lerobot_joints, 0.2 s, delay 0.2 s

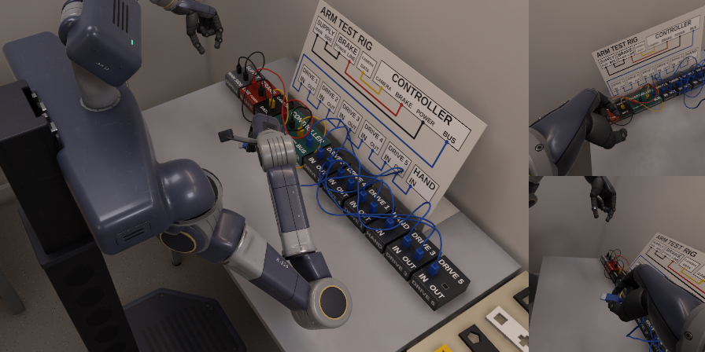R joints 46 58 -76 127 66 -62 27, 349 29 199, -7 44 -90, 62 72 30, 2, tips 15 34 124, 17 59 125, 7 45 62, -10 43 56, -22 42 51. L joints 80 77 -40 117 94 -99 39, 380 281 313, 1 -34 -94, -100 -1 0, 15, tips 15 -26 124, 15 -68 125, 7 -43 74, -10 -40 66, -21 -39 60. Torso joints 536. Base. Camera -115 -774 1117, 35 57 -74, 85 -53 0
{"right_j1.pos": 45.6, "right_j2.pos": 58.1, "right_j3.pos": -75.6, "right_j4.pos": 127.4, "right_j5.pos": 65.9, "right_j6.pos": -61.6, "right_j7.pos": 27.1, "right_grip.pos": 3, "right_thumb_x.pos": 15.5, "right_thumb_y.pos": 34.2, "right_thumb_z.pos": 123.9, "right_index_x.pos": 16.8, "right_index_y.pos": 58.7, "right_index_z.pos": 125.3, "right_middle_x.pos": 6.7, "right_middle_y.pos": 44.6, "right_middle_z.pos": 62.4, "right_ring_x.pos": -10.0, "right_ring_y.pos": 43.1, "right_ring_z.pos": 55.8, "right_little_x.pos": -21.8, "right_little_y.pos": 41.7, "right_little_z.pos": 51.1, "left_j1.pos": 79.9, "left_j2.pos": 77.1, "left_j3.pos": -39.7, "left_j4.pos": 116.9, "left_j5.pos": 93.8, "left_j6.pos": -99.3, "left_j7.pos": 39.5, "left_grip.pos": 16, "left_thumb_x.pos": 15.2, "left_thumb_y.pos": -26.0, "left_thumb_z.pos": 124.4, "left_index_x.pos": 15.3, "left_index_y.pos": -68.4, "left_index_z.pos": 125.2, "left_middle_x.pos": 6.5, "left_middle_y.pos": -43.5, "left_middle_z.pos": 74.2, "left_ring_x.pos": -9.8, "left_ring_y.pos": -40.1, "left_ring_z.pos": 66.3, "left_little_x.pos": -21.2, "left_little_y.pos": -39.2, "left_little_z.pos": 59.5, "t1.pos": 536.3, "forward.pos": 0.0, "left.pos": 0.0, "turn_left.pos": 0.0}

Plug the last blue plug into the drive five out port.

{"right_j1.pos": 65.7, "right_j2.pos": 57.2, "right_j3.pos": -74.2, "right_j4.pos": 124.9, "right_j5.pos": 83.4, "right_j6.pos": -61.8, "right_j7.pos": -5.2, "right_grip.pos": 0, "right_thumb_x.pos": 20.1, "right_thumb_y.pos": 62.5, "right_thumb_z.pos": 111.7, "right_index_x.pos": 20.7, "right_index_y.pos": 31.6, "right_index_z.pos": 111.9, "right_middle_x.pos": 6.7, "right_middle_y.pos": 44.6, "right_middle_z.pos": 62.3, "right_ring_x.pos": -10.1, "right_ring_y.pos": 43.4, "right_ring_z.pos": 55.6, "right_little_x.pos": -21.3, "right_little_y.pos": 41.3, "right_little_z.pos": 51.5, "left_j1.pos": 79.9, "left_j2.pos": 77.0, "left_j3.pos": -39.9, "left_j4.pos": 117.0, "left_j5.pos": 93.6, "left_j6.pos": -99.2, "left_j7.pos": 39.4, "left_grip.pos": 15, "left_thumb_x.pos": 15.1, "left_thumb_y.pos": -26.0, "left_thumb_z.pos": 124.5, "left_index_x.pos": 15.2, "left_index_y.pos": -68.1, "left_index_z.pos": 125.2, "left_middle_x.pos": 6.1, "left_middle_y.pos": -43.6, "left_middle_z.pos": 74.1, "left_ring_x.pos": -9.9, "left_ring_y.pos": -40.1, "left_ring_z.pos": 66.4, "left_little_x.pos": -20.6, "left_little_y.pos": -39.5, "left_little_z.pos": 58.8, "t1.pos": 537.3, "forward.pos": 0.1, "left.pos": 0.0, "turn_left.pos": 0.0}
